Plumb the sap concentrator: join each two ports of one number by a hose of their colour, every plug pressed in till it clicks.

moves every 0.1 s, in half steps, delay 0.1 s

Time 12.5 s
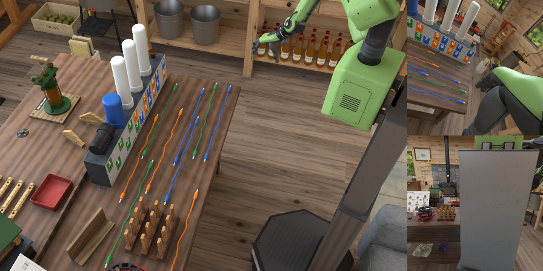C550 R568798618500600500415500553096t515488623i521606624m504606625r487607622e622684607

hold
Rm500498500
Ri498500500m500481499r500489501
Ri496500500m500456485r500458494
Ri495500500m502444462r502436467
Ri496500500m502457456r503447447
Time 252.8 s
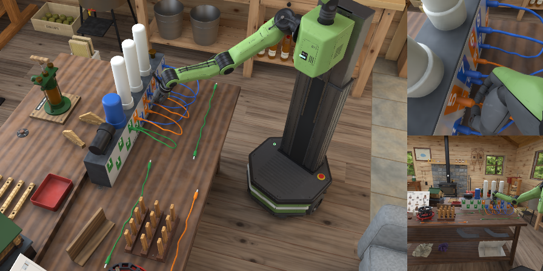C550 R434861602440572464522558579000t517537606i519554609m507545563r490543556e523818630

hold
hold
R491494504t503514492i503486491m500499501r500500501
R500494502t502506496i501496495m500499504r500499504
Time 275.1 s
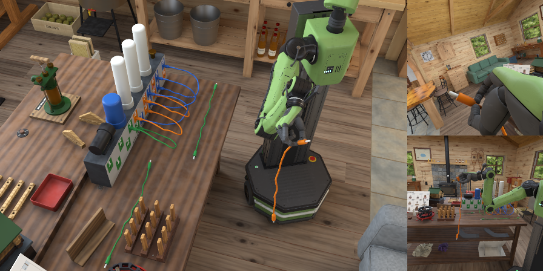C550 R578757454531551420416475452000t518538605i519553607m507545563r490543556e566810520

R572512513506480499500
R540512506506488499500
hold
hold
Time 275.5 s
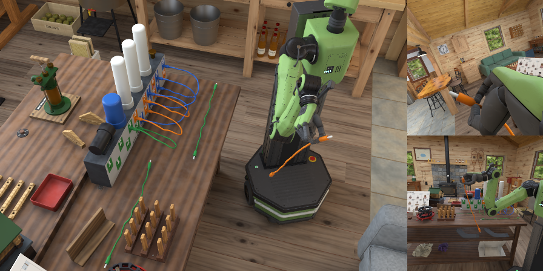C550 R593759457542553426423478440000t518538605i519553607m507545563r490543556e579811518

R500498500500500500500
hold
R501500502
hold
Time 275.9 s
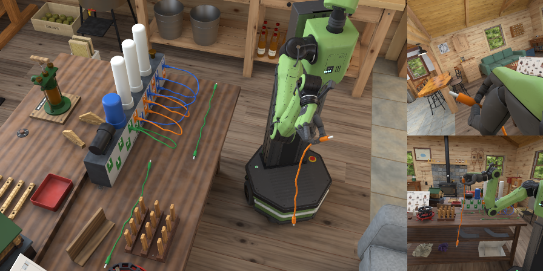C550 R593758457543553427423478440000t518538605i519553607m507545563r490543556e579811518

B500500493
B500500477
R498498501 B500500458
B500500448
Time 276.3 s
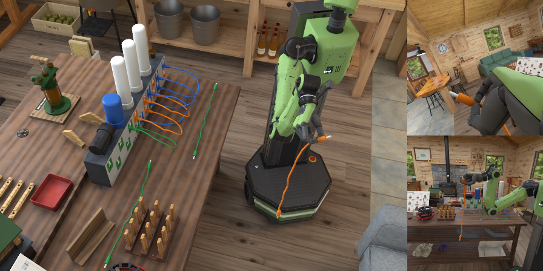C550 R588759459540553425421478443000t518538605i519553607m507545563r490543556e573811521

B500500451
B500500466
B499500484
B493500489
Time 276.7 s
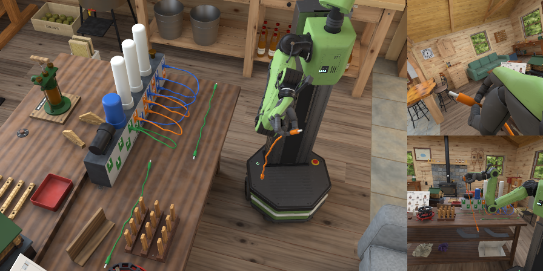C550 R568758466530553421415478453000t518538605i519553607m507545563r490543556e563811527

R503500498 B484500481
R498498504 B473501464
B463502450
R497496512 B454502439
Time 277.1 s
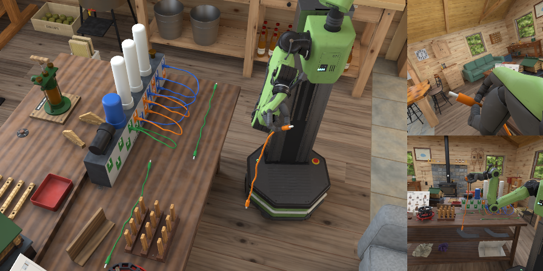C550 R562759473526553419412478457000t518538605i519553607m507545563r490543556e559811536

B448503432
R503498503 B444504424
R500498503 B441504420
B440504421
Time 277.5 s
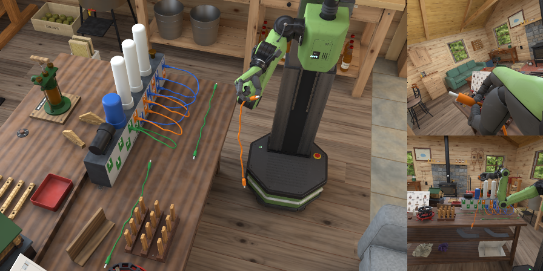C550 R534759516507553416405478478000t518538605i519553607m507545563r490543556e544811583

R502498504500500500500 B442504423
B446504426
R502500497 B451503436
B458503446
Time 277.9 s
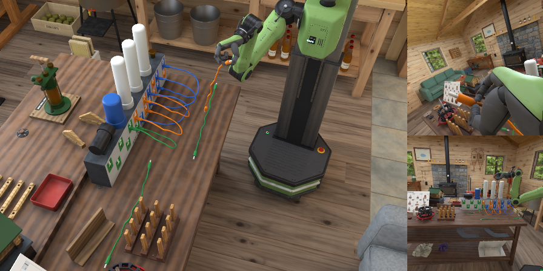C550 R517758564489553416402478499000t518538605i519553607m507545563r490543556e541811624

B467502457
R500500496 B478501470
B488501486
R500504489
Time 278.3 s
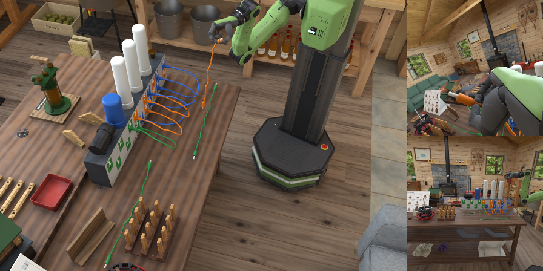C550 R513758589480553417403478510000t518538605i519553607m507545563r490543556e543811641

hold
hold
R499498502
hold
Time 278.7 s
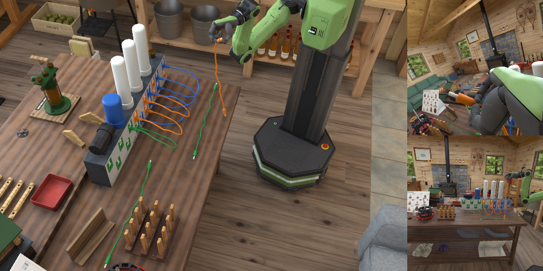C550 R512759589480553418403478510000t518538605i519553607m507545563r490543556e543811642

hold
hold
B500500500
hold
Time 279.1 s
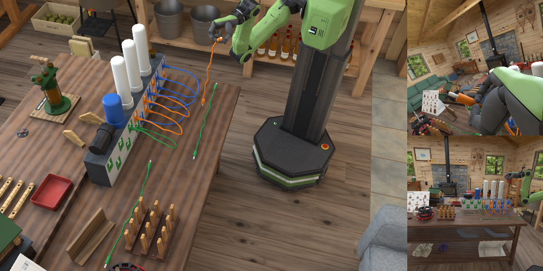C550 R512759589480553418403478510000t518538605i519553607m507545563r490543556e543811643

hold
hold
hold
hold
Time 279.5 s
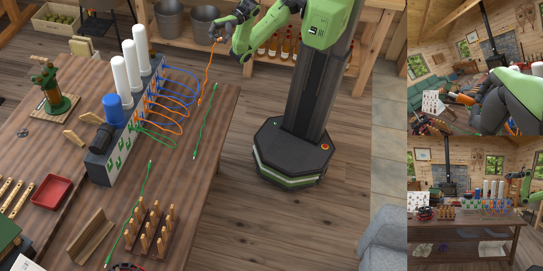C550 R512759589480553418403478510000t518538605i519553607m507545563r490543556e543811643

hold
R501490509487504501500
R502486518476508501500
R501506520478506500500
